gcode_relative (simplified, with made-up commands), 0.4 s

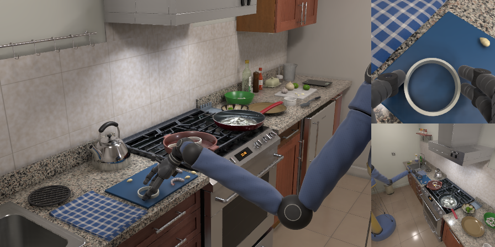R 919 -527 947, 62 -15 -77, -14 -99 8, 85, tips 0 -55 177, 15 49 178, -15 55 178. Base. Camera 868 1058 1780, -7 -94 -32, -100 8 -3

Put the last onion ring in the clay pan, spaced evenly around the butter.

G91 G1 X-1.2 Y-3.0 Z18.1 A0.0 B0.0 C0.0 S68.9
M100 (middle) 0.0 -1.2 0.0
